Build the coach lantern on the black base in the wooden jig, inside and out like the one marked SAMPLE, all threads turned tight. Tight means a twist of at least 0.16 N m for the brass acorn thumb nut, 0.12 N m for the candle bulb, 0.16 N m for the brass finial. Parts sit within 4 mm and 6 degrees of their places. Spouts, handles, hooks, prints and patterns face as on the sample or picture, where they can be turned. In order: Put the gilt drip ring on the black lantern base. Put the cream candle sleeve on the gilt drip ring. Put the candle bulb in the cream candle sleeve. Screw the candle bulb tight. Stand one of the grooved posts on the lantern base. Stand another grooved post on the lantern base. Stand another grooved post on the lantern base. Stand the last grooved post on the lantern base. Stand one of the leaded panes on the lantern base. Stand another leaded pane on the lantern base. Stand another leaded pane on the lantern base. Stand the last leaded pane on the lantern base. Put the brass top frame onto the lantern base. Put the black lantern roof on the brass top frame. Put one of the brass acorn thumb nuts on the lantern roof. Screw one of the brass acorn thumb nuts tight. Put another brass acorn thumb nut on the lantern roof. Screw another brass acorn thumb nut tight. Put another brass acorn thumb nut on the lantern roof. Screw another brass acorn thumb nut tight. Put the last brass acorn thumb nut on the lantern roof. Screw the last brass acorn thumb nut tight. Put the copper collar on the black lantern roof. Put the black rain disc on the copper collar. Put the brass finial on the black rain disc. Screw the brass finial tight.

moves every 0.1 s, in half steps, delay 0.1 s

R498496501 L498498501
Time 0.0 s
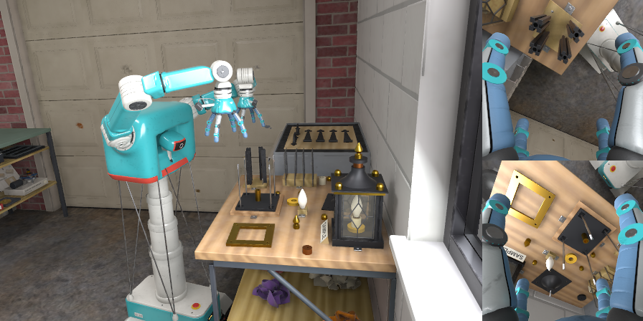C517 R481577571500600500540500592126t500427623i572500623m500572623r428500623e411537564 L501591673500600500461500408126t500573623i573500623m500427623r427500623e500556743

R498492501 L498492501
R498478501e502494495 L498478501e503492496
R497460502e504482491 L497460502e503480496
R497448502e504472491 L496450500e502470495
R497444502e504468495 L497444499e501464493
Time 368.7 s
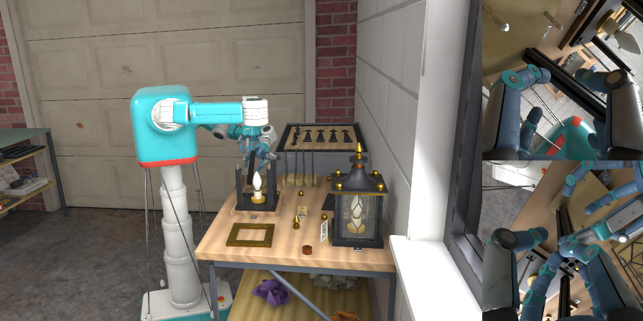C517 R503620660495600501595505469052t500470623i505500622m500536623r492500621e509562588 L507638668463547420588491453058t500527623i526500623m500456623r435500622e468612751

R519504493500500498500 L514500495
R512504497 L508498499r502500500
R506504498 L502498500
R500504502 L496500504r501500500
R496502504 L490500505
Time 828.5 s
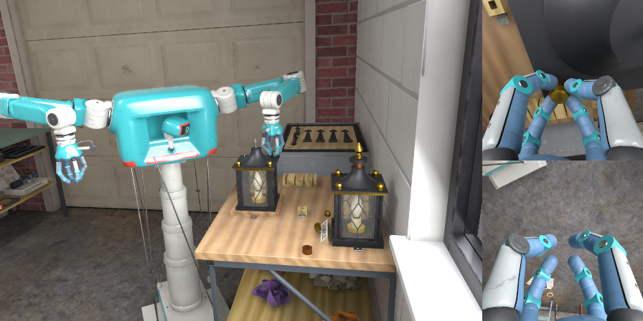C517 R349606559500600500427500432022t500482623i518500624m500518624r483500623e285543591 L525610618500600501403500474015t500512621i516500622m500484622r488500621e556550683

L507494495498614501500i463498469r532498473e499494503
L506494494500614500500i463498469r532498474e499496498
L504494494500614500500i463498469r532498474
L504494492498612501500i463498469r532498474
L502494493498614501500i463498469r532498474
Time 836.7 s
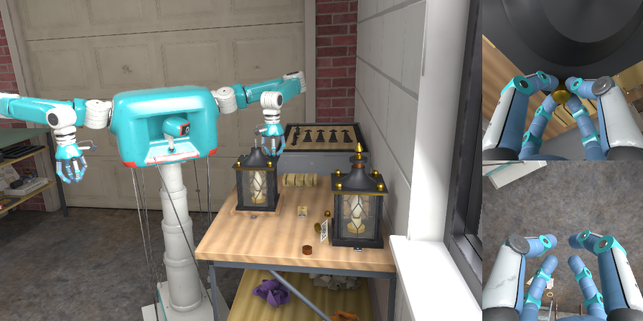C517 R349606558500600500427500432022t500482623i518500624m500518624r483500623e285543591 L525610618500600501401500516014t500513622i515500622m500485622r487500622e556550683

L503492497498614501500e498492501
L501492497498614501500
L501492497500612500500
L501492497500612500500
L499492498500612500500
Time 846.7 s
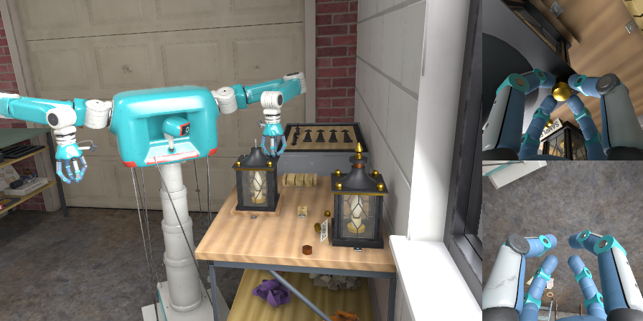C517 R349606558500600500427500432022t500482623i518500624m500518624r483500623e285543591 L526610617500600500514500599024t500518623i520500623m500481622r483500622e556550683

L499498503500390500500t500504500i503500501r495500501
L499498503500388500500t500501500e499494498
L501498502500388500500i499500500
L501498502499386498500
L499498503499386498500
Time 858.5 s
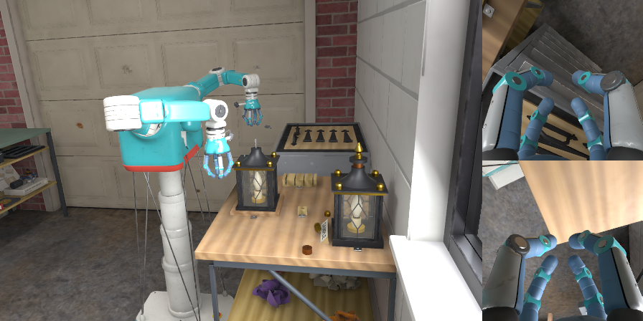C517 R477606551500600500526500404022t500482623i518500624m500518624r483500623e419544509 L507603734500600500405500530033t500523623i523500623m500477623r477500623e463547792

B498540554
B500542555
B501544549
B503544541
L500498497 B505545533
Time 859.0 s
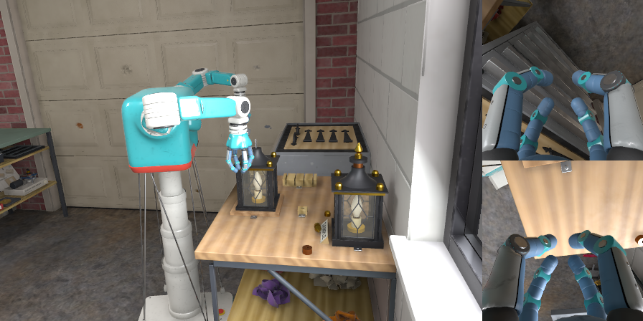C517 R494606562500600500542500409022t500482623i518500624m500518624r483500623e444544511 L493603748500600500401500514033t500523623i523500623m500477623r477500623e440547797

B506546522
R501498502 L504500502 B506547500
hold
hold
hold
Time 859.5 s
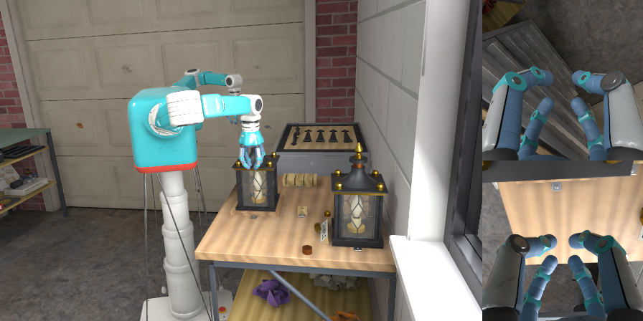C517 R503606568500600500549500413022t500482623i518500624m500518624r483500623e456544513 L487603754500600500400500506033t500523623i523500623m500477623r477500623e429547798

hold
hold
hold
hold
hold
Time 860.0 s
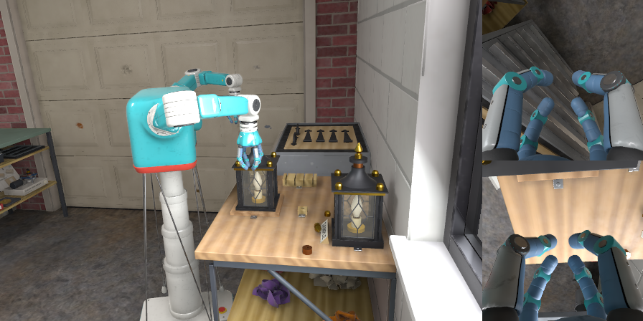C517 R502606567500600500549500413022t500482623i518500624m500518624r483500623e455543513 L487603753500600500400500507033t500523623i523500623m500477623r477500623e430547798

B500500500 E497501
E481501
E456502
R494496494500502500500 L502498496500502500500 E425502
R496500495 L509498496 E395503
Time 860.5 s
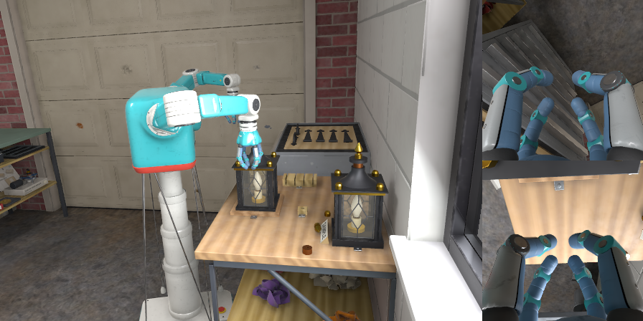C517 R501606568500600500550500413022t500482623i518500624m500518624r483500623e456543513 L485603754500600500400500506033t500523623i523500623m500477623r477500623e428547798

L500496497 E370503
R496496502 L490496502 E350504
R501496503 E338504
R504498502500498500500 L499498502500498500500 E334505
R504498501 L500498502 E339505
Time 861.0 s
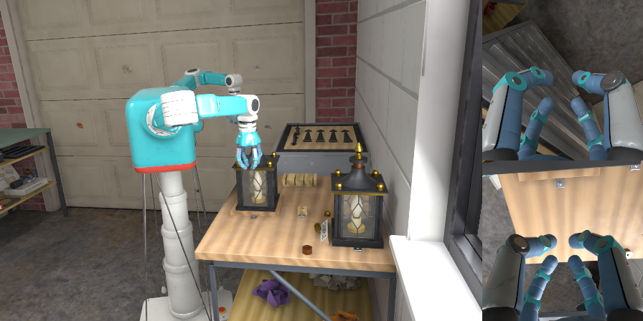C517 R501606567500600500548500412022t500482623i518500624m500518624r483500623e455543513 L487603753500600501400500507033t500523623i523500623m500477623r477500623e431548798

E352504
E372503
E398503
E430502
hold
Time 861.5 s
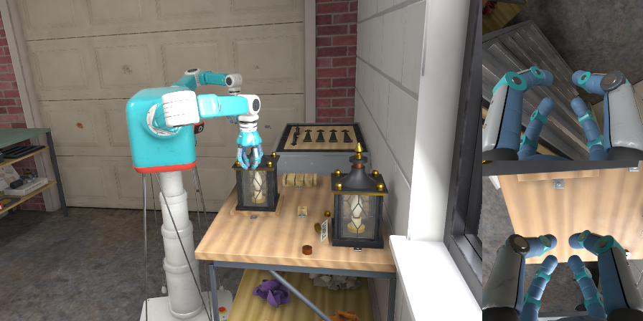C517 R502606567500600500549500413022t500482623i518500624m500518624r483500623e455544513 L487603753500600501400500507033t500523623i523500623m500477623r477500623e430547798

hold
L497498500
hold
hold
hold
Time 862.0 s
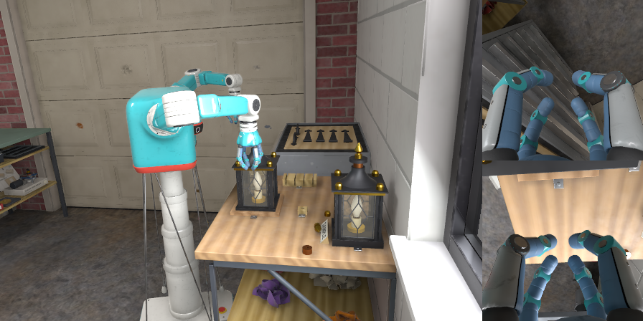C517 R502606567500600500549500413022t500482623i518500624m500518624r483500623e455544513 L487603753500600501400500507033t500523623i523500623m500477623r477500623e430547798

hold
R517500502500496500500t500494500i506500500m500506500r493500500
R539504505500490500500
R567508511500484500500
R588510512500482500500
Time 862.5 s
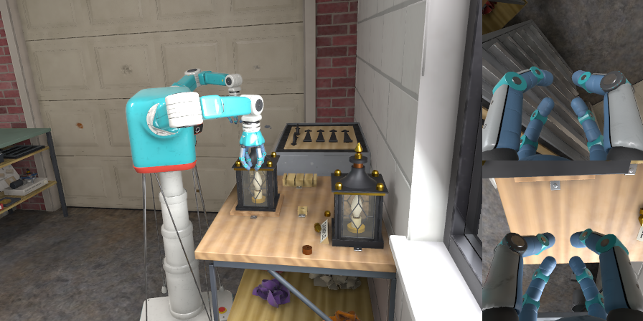C517 R506606568500600500552500414030t500478623i522500624m500521624r479500623e458545514 L487603753500600501400500507033t500523623i523500623m500477623r477500623e430547798

R602510513500482500500t500499500
R605512514499482498500
R602512513499480498500
R597512513500480497500e563518547
R584512510500482497500e553516545
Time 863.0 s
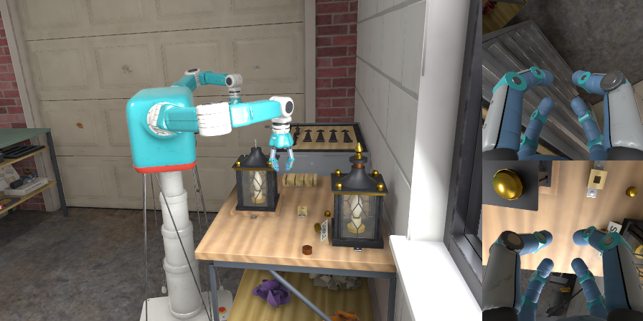C517 R532610571499600500566501425034t500476623i524500624m500524624r476500623e478554524 L487603753500600501400500507033t500523623i523500623m500477623r477500623e430547798

R574514510499482498500
R567520508500480500500
R565524507502480499500
R557530508500482497500
R552534507499482498500
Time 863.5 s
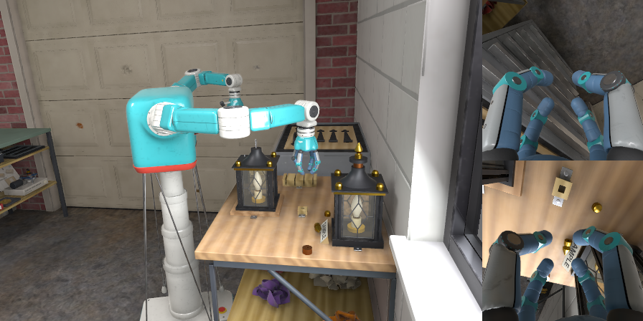C517 R553616573499600500578501438034t500476623i524500624m500524624r476500623e491560536 L487603753500600501400500507033t500523623i523500623m500477623r477500623e430547798

R546538507499482498500
R542542505500482500500
R537548504500482500500
R531552504500480497500
R525558503500480497500
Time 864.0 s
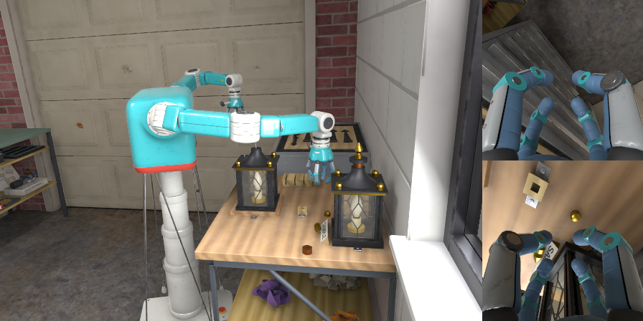C517 R565627575499600500587501452034t500476623i524500624m500524624r476500623e499567548 L487603753500600501400500507033t500523623i523500623m500477623r477500623e430547798

R520562502499482498500
R515566503500482500500
R510566503500482500500
R506554501500484500500
R502540499500488497500
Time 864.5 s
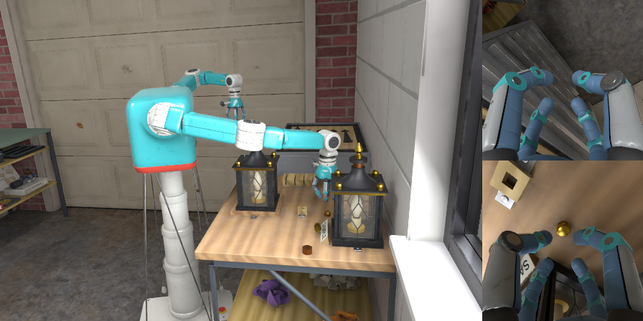C517 R571645576499600500595501468034t500476623i524500624m500524624r476500623e502576558 L487603753500600501400500507033t500523623i523500623m500477623r477500623e430547798

R500520500500494497500
hold
hold
R497496500500500500500
R497498500
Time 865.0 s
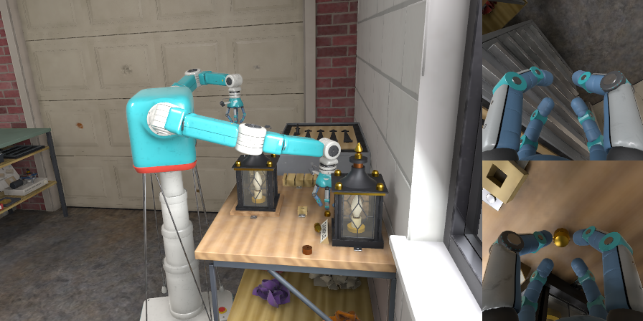C517 R571651576500600500596500473034t500476623i524500624m500524624r476500623e503579560 L487603753500600501400500507033t500523623i523500623m500477623r477500623e430547798

R498508497
R498520497
R497528500
R497528500
R498520501
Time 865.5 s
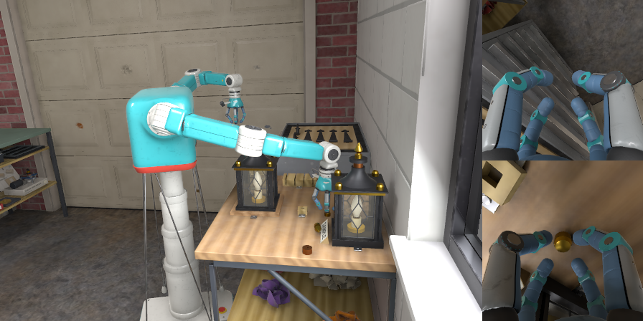C517 R571655575500600500596500473034t500476623i524500624m500524624r476500623e502582561 L487603753500600501400500507033t500523623i523500623m500477623r477500623e430547798

R499514498
hold
hold
hold
Rt500505500i494500500m500494500r505500500
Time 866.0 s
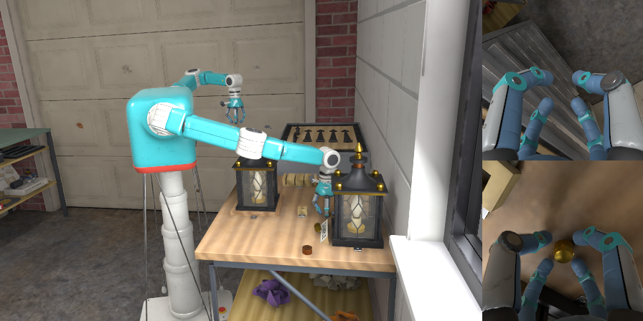C517 R571659575500600500596500473034t500476623i524500624m500524624r476500623e502584563 L487603753500600501400500507033t500523623i523500623m500477623r477500623e430547798

R498498501
Rt500505500i494500499m500494499r505500500
Rt500505500i494500499m500493499r505500500
Rt500505500i494500500m500494500r505500500
Rt500505500i495500500m500495500r505500500
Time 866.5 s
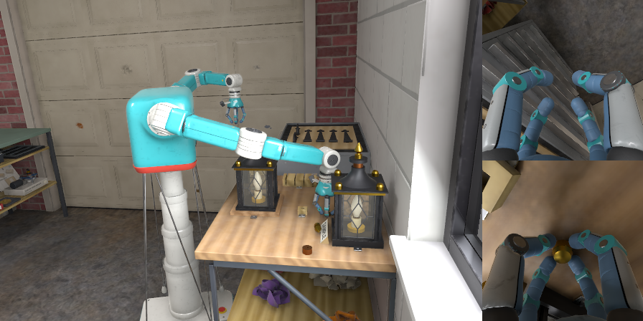C517 R571659575500600500596500473022t500482623i518500623m500518623r481500623e503584563 L487603753500600501400500507033t500523623i523500623m500477623r477500623e430547798

Rt500500499i495500500m500500499
Rt500506497i493500496m500491495r508500496
Rt500514492i481500488m500479488r520500488
Rt500521487i472500479m500470480r529500480
R497486500500498500500t500522487i471500479m500469479r530500479
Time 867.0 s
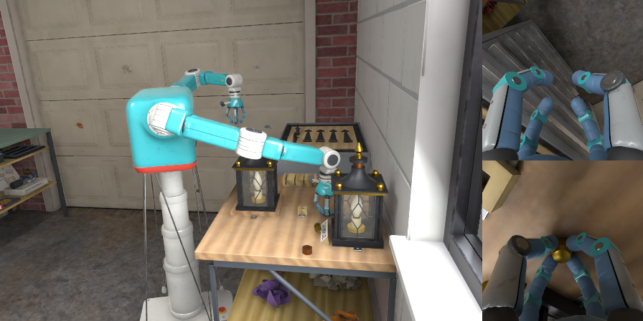C517 R571659575500600500596500473017t500484623i514500623m500515623r484500623e502584563 L487603753500600501400500507033t500523623i523500623m500477623r477500623e430547798

R497468500500496500500m500470479
R497444500500492500500
R492426503500484500500
R488416507500478500500
R482416509500478500500
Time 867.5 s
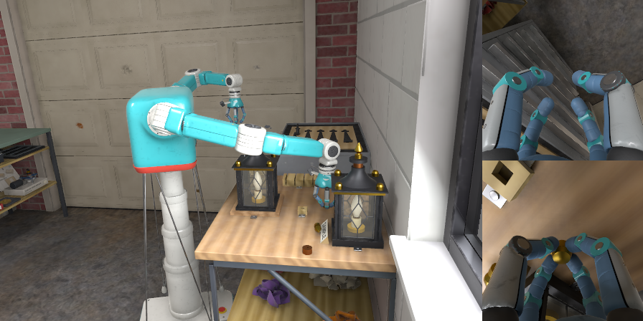C517 R570649575500600500598500480015t500485622i513500622m500514622r485500623e502578558 L487603753500600501400500507033t500523623i523500623m500477623r477500623e430547798

R477418513500478500500
R472424517500476500500
R468426520500476500500
R462430523500478500500
R456432525500478500500
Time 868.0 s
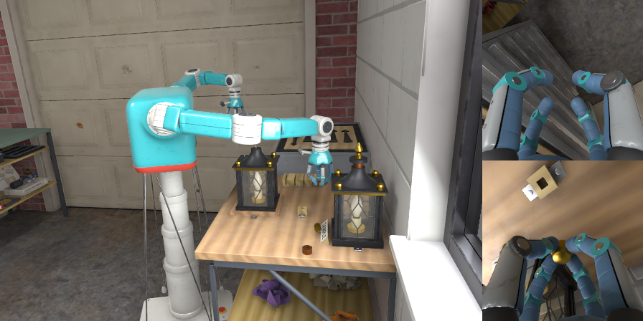C517 R564628580500600500600500502015t500485622i513500622m500514622r485500623e499567548 L487603753500600501400500507033t500523623i523500623m500477623r477500623e430547798

R450436530501478502500
R445438533501478502500
R439442538500476500500
R431440545500476500500
R424440545498478501500
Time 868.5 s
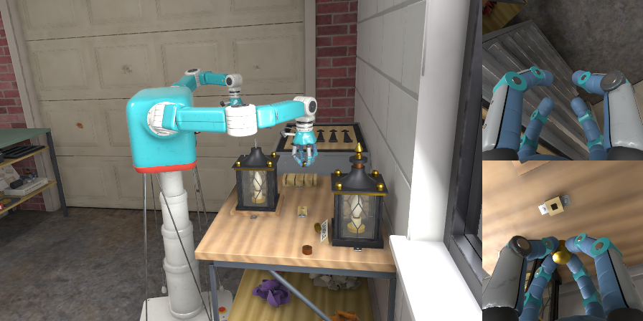C517 R551612588500600500597499523015t500485622i513500622m500514622r485500623e495559542 L487603753500600501400500507033t500523623i523500623m500477623r477500623e430547798

R420438548500478500500
R422438549500478500500
R422438549501478502500
R420438551500476503500
R423440548498476501500
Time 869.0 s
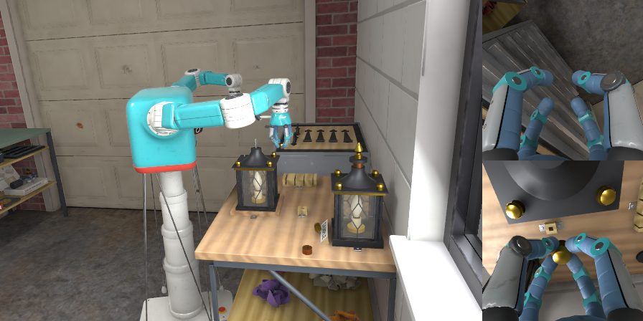C517 R530596602501600500591499542015t500485622i513500622m500514622r485500623e494551540 L487603753500600501400500507033t500523623i523500623m500477623r477500623e430547798

R428446544500478500500
R434454539501478502500e505470519
R442466536501476502500
R448476534500476500500
R452486530500478500500
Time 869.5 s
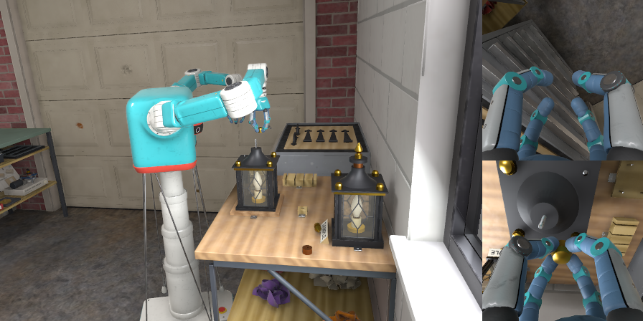C517 R512583613500600500579500561015t500485622i513500622m500514622r485500623e495543545 L487603753500600501400500507033t500523623i523500623m500477623r477500623e430547798

R457498526500478500500
R460508524501478502500
R463516521501478502500
R469526519500476500500
R474538516500476500500
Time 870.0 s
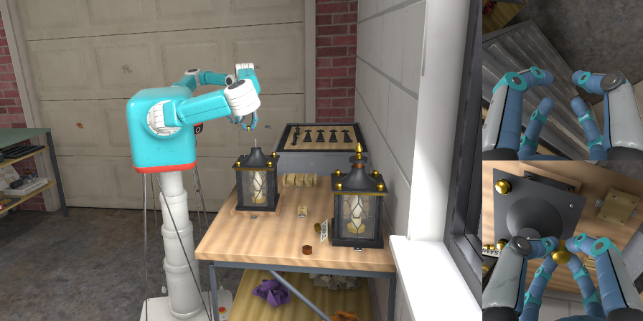C517 R501584621500600500565500576015t500485622i513500622m500514622r485500623e498543550 L487603753500600501400500507033t500523623i523500623m500477623r477500623e430547798

R479546512500478500500
R485554507500478500500
R489560506500478500500
R494556505500480500500e506530501
R496542501500482500500
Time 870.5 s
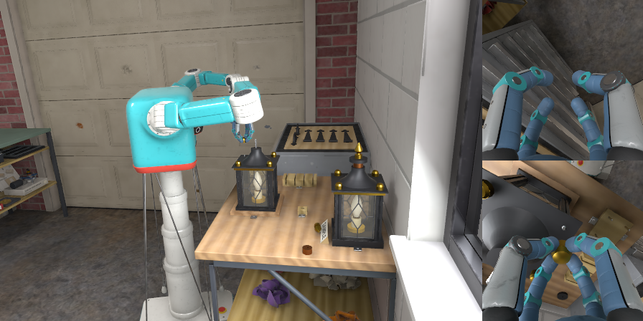C517 R496598624500600500547500588015t500485622i513500622m500514622r485500623e501552552 L487603753500600501400500507033t500523623i523500623m500477623r477500623e430547798

R497524500500488500500
R497508500
Rt500521487i472500481m499471480r530500479
hold
hold
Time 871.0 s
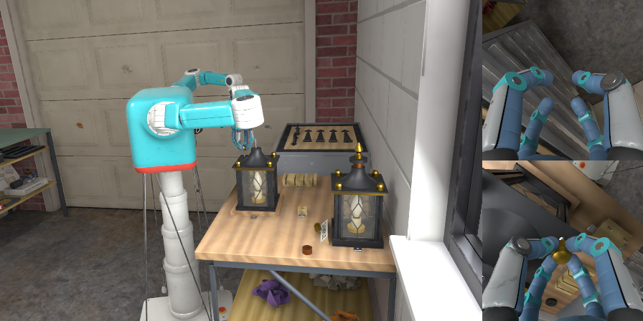C517 R496604624500600500539500592015t500485622i513500622m500514622r485500623e501555552 L487603753500600501400500507033t500523623i523500623m500477623r477500623e430547798

R501506502
R503514500
R503516500
R503514500
R501512502
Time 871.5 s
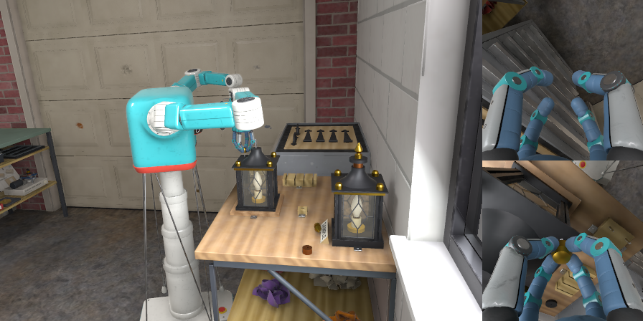C517 R497607624500600500539500592015t500485622i513500622m500514622r485500623e501557552 L487603753500600501400500507033t500523623i523500623m500477623r477500623e430547798

R500510503
R498508501
R500506500500504500500
R500502500500528500500
R500500500500558500500
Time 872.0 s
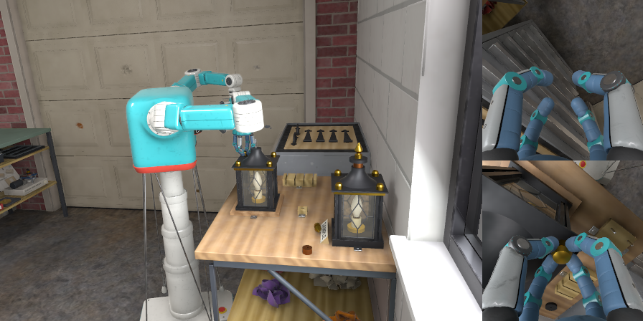C517 R497610624500600500540500592015t500485623i514500622m500514622r485500622e502559553 L487603753500600501400500507033t500523623i523500623m500477623r477500623e430547798

R500500500500586500500
R500500500500604500500
R500500500500610500500
R500498500500612500500
R500498500500614500500e499490496
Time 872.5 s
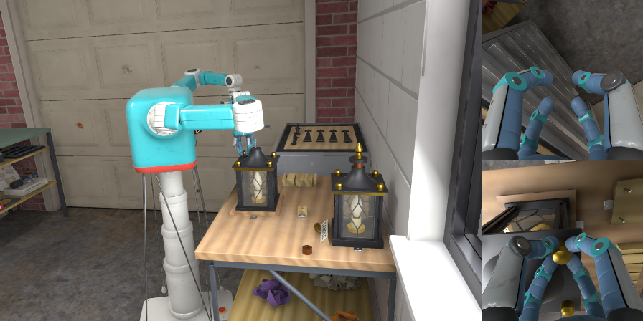C517 R497610624500600500593500538015t500485622i514500622m500514622r485500622e502558553 L487603753500600501400500507033t500523623i523500623m500477623r477500623e430547798

R500500500500616500500
R498498501502614499500
R498498501502612499500
R498498501500614500500
R498498501500614500500
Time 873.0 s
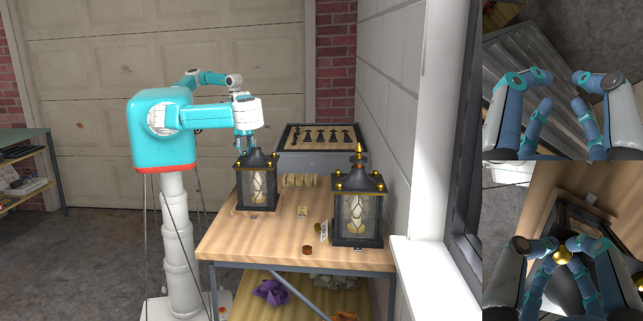C517 R497610624500600500579500439015t500485622i514500622m500514622r485500622e501557553 L487603753500600501400500507033t500523623i523500623m500477623r477500623e430548798

R498498501502612499500
R498498501502614499500e499488498
R498498501501614502500
R500498503501612502500
R500498503502614499500
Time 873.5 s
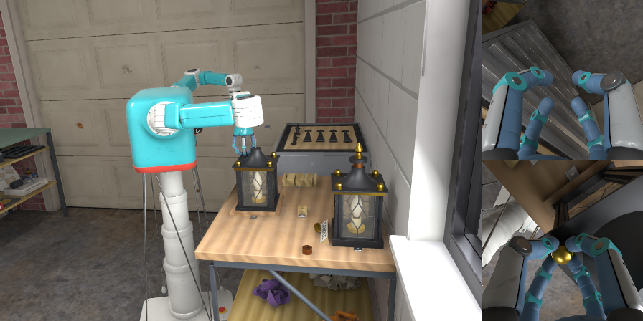C517 R497610624500600500486500401015t500486622i514500622m500514622r485500622e501555552 L487603753500600501400500507033t500523623i523500623m500477623r477500623e430547798

R500498503502614499500
R500498503500612500500
R500498503500612500500
R500498503500614500500e500488503
R500498503500614500500
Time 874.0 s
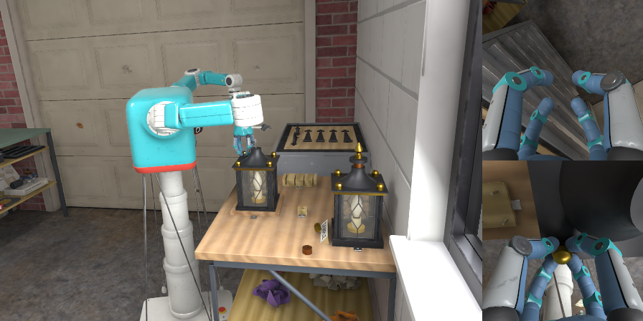C517 R497610624500600500408500462015t500486622i514500622m500514622r485500622e501554552 L487603753500600501400500507033t500523623i523500623m500477623r477500623e430547798

R500498503500614500500
R500498503502612499500
R501498502502614499500
R501498502500610500500
R501498502500596500500
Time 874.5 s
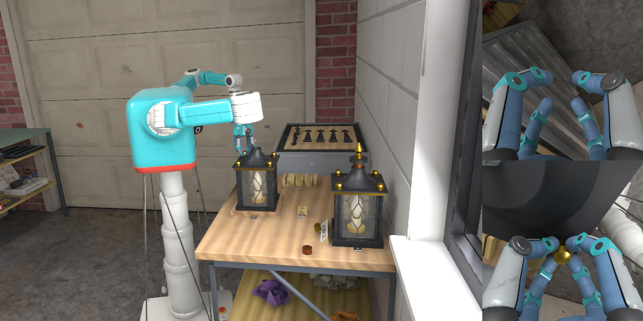C517 R497610624500600500420500561015t500486622i514500622m500514622r485500622e501552552 L487603753500600501400500507033t500523623i523500623m500477623r477500623e430548798

R501498502500574500500
R501498502500542500500
R501498502500516500500
hold
Ri471500479m500472481r529500479
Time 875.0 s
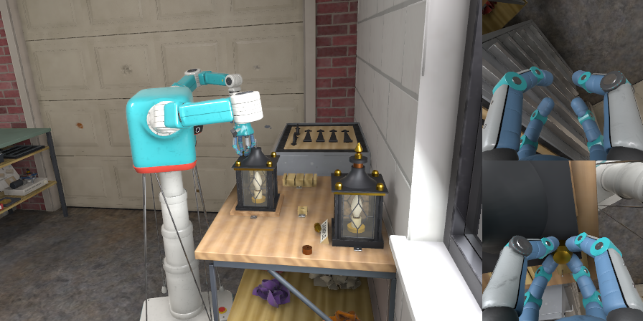C517 R497610624500600500465500594015t500485622i514500622m500514622r485500622e501551553 L487603753500600501400500507033t500523623i523500623m500477623r477500623e430548798

Rt500516491i477500486m500478487r523500486
R501498502499498498500t500506497i492500496m500492496r508500496
R501498502499496498500t500499500i501500500m500501500r499500500
R501498502500494500500t500498500i502500500m500502500r498500500
R500498500500492500500t500497500i502500500m500503500r497500500
